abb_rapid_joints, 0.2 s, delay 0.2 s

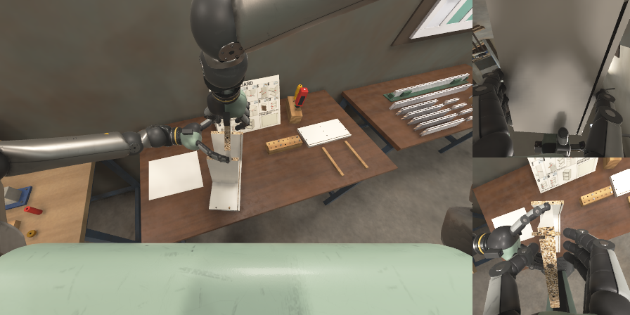R joints 131 7 -110 114 -66 9 -74, 492 26 488, 38 2 -93, 2 -100 -1, 40, tips 0 -30 145, 23 28 147, 0 28 147, -23 27 147. L joints 72 55 -110 102 14 43 -46, 497 37 404, 0 -100 -1, 93 0 38, 126, tips 0 83 141, 23 -79 144, 0 -79 143, -23 -79 144. Torso joints 923. Base. Head 0 57. Camera 126 2 855, 54 0 -84, 0 -100 0
T_ROB_R: MoveAbsJ [130.8,6.5,-109.8,114.1,-65.7,9.4,-74.0], vmax, fine, tool0;
T_ROB_R: g_MoveTo 39.8;
T_ROB_R: Set_thumb [0.0,-29.9,144.8];
T_ROB_R: Set_index [23.0,27.8,146.8];
T_ROB_R: Set_middle [0.0,27.6,146.7];
T_ROB_R: Set_ring [-23.0,27.4,146.8];
T_ROB_L: MoveAbsJ [72.4,54.8,-109.5,102.3,14.5,42.5,-46.2], vmax, fine, tool0;
T_ROB_L: g_MoveTo 126.1;
T_ROB_L: Set_thumb [0.0,82.8,141.1];
T_ROB_L: Set_index [23.0,-79.4,143.6];
T_ROB_L: Set_middle [0.0,-79.4,143.0];
T_ROB_L: Set_ring [-23.0,-79.3,143.5];
Set_torso [922.8];
Set_base [0.0,0.0,0.0];
Set_head [0.0,57.3];

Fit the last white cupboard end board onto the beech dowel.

T_ROB_R: MoveAbsJ [126.3,4.6,-114.4,112.0,-62.5,3.9,-75.1], vmax, fine, tool0;
T_ROB_R: g_MoveTo 39.5;
T_ROB_R: Set_thumb [0.0,-29.2,144.7];
T_ROB_R: Set_index [23.0,28.1,146.9];
T_ROB_R: Set_middle [0.0,27.9,146.8];
T_ROB_R: Set_ring [-23.0,27.7,146.9];
T_ROB_L: MoveAbsJ [72.5,54.8,-109.5,102.4,14.5,42.5,-46.2], vmax, fine, tool0;
T_ROB_L: Set_thumb [0.0,32.1,151.4];
T_ROB_L: Set_index [23.0,-50.4,151.6];
T_ROB_L: Set_middle [0.0,-57.3,150.0];
T_ROB_L: Set_ring [-23.0,-48.9,151.9];
